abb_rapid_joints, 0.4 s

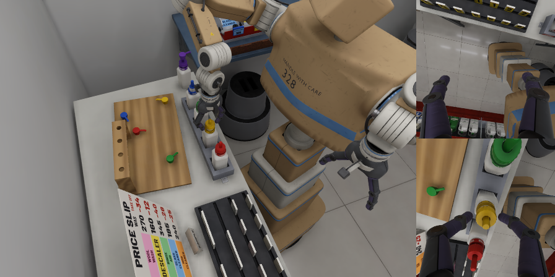R joints 119 19 -121 118 -60 14 8, 333 -177 1003, 0 0 -100, -100 5 0, 45, tips 0 -31 146, 0 30 147. L joints 160 45 -115 132 -79 52 -99, 248 290 1205, 0 0 -100, 0 -100 0, 126, tips 0 75 146, 0 -74 147. Torso joints 564. Base. Camera 717 364 1876, -32 -46 -83, -82 57 0
T_ROB_R: MoveAbsJ [118.7,19.5,-120.8,118.5,-59.6,13.9,8.4], vmax, fine, tool0;
T_ROB_R: g_MoveTo 45.1;
T_ROB_R: Set_thumb [0.0,-31.2,145.9];
T_ROB_R: Set_index [0.0,30.5,146.5];
T_ROB_L: MoveAbsJ [160.1,44.6,-115.3,131.7,-79.2,52.4,-98.9], vmax, fine, tool0;
T_ROB_L: g_MoveTo 126.1;
T_ROB_L: Set_thumb [0.0,74.6,146.0];
T_ROB_L: Set_index [0.0,-74.0,146.6];
Set_torso [564.1];
Set_base [0.0,0.0,0.0];

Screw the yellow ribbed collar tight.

T_ROB_R: MoveAbsJ [121.4,18.0,-124.7,118.8,-55.3,14.9,-42.7], vmax, fine, tool0;
T_ROB_R: g_MoveTo 45.5;
T_ROB_R: Set_thumb [0.0,-31.3,145.9];
T_ROB_R: Set_index [0.0,30.2,146.5];
T_ROB_L: MoveAbsJ [160.1,44.5,-115.3,131.7,-79.2,52.5,-98.9], vmax, fine, tool0;
Set_base [-0.1,0.1,0.0];
